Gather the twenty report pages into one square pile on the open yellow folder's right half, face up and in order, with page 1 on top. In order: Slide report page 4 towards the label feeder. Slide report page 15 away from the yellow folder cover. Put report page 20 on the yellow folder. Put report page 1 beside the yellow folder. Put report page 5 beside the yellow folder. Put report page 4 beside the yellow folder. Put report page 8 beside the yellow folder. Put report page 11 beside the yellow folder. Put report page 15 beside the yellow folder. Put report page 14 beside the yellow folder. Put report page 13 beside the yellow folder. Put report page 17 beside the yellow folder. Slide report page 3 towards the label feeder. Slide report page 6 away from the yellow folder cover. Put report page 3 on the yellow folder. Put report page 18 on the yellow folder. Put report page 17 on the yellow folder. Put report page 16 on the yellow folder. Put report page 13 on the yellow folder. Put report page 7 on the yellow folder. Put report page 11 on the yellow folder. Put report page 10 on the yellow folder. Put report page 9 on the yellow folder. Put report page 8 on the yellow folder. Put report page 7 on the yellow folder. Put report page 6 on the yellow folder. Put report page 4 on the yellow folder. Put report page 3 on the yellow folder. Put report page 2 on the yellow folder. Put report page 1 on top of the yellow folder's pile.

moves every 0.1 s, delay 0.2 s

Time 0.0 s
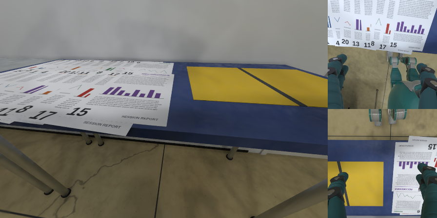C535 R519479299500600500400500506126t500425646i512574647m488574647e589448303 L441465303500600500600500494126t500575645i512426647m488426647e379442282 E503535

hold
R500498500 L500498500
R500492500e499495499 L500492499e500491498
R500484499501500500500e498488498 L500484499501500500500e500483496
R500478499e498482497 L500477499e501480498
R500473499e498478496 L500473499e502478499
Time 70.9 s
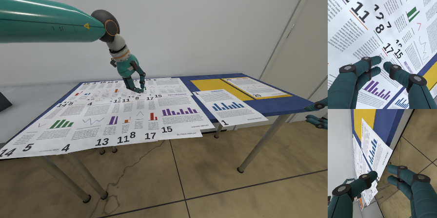C535 R616554320443554561537584460018t500482645i512517647m488517646e637463242 L474552368522591536548458577003t500510645i512490647m488490647e418493287 E500535

B489532484
B488534483
B487536483
B487537482
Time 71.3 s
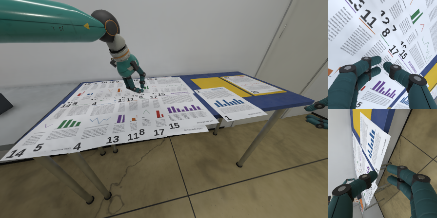C535 R616554320443554561537584460018t500482645i512517647m488517646e638462242 L474552368522591536548458577003t500510645i512490647m488490647e418493287 E500535

B487537481
B487536482
B487536482
B488536483
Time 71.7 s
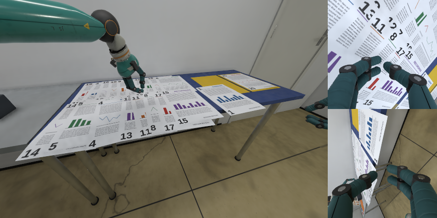C535 R616554320443554561537584460018t500482645i512517647m488517646e638463243 L474552368522591536548458577003t500510645i512490647m488490647e419493287 E500535

B489534483
B489531484
B490528486
B491526488
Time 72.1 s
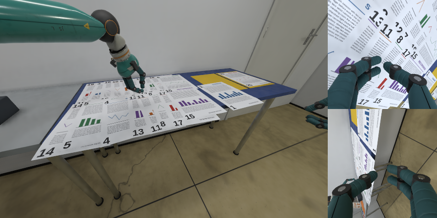C535 R616554320443555561537584460018t500482645i512517647m488517646e638463242 L474552368522591536548458577003t500510645i512490647m488490647e419493287 E500535

B492522489
B493518491
B495514493
B497510495
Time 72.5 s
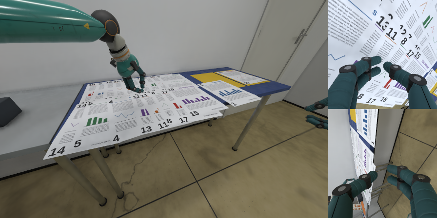C535 R616554320443555561537584460018t500482645i512517647m488517646e638462242 L474552368522591536548458577003t500510645i512490647m488490647e418493287 E500535

B498506497
hold
hold
hold
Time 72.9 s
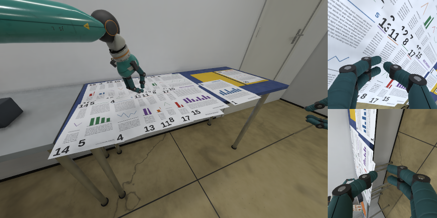C535 R616554320443555561537584460018t500482645i512517647m488517646e637462241 L474552368522591536548458577003t500510645i512490647m488490647e417493286 E500535

hold
hold
R478507497501499501500
R457515495502497503500
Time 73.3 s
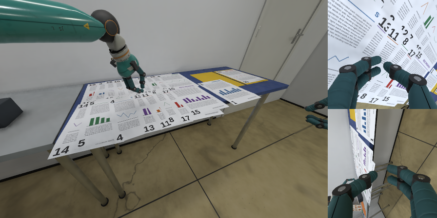C535 R616554320443555561537584460018t500482645i512517647m488517646e636462241 L474552368522591536548458577003t500510645i512490647m488490647e417493286 E500535

R450519494503497503500
R450518494503497503500
R449518493503497503500
R450518493503497503500
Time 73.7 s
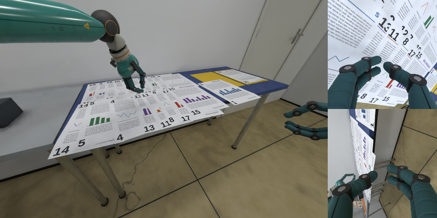C535 R598560318439550561535586464018t500482645i512517647m488517646e636466242 L474552368522591536548458577003t500510645i512490647m488490647e417493286 E500535

R450518493502497503500
R450518494502497503500
R450518494503497503500
R450518493503497503500
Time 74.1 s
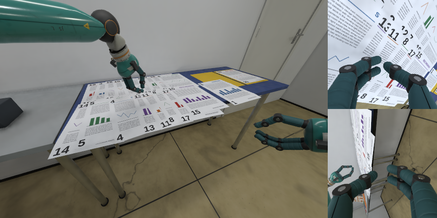C535 R576568315433545560533589469018t500482645i512517647m488517646e635476245 L474552368522591536548458577003t500510645i512490647m488490647e417493286 E500535

R450517493503497503500e487533509
R450518493503497503500
R450518494502497503500
R451518494502497503500 L501502500
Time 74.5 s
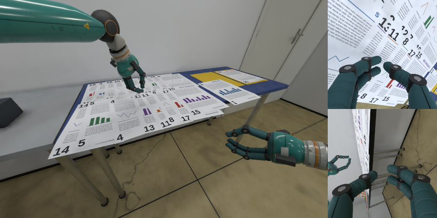C535 R553576312428539558530592475018t500482645i512517647m488517646e630491249 L474552368522591536548458577003t500510645i512490647m488490647e417493286 E500535

R451518494503498503500 L505515497
R450518493503498503500 L509530495500501500500
R451518493502497503500 L508536496
R451517495502497503500 L506535497
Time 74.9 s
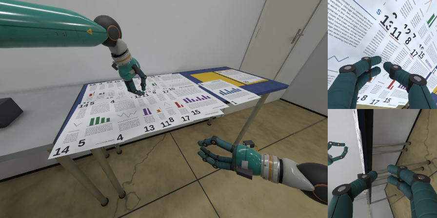C535 R530584309424533556526594480018t500482645i512517647m488517646e621507251 L475557367522591536548458577003t500510645i512490647m488490647e418495286 E500535

R451518497503497502500 L503526499
R452517501502498502500 L500516499
R456514513501499502500 L500507500
R460512525 L500504500
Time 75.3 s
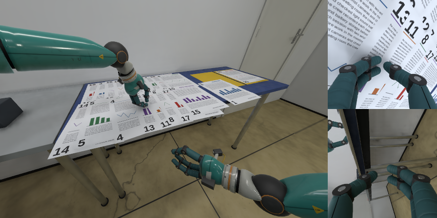C535 R508591307420527554523596485018t500482645i512517647m488517646e607522253 L477570366523591536549458576003t500510645i512490647m488490647e422501285 E500535

R466509533
R472504536
R476500538 Li500498501
R480496535 Lm500498502
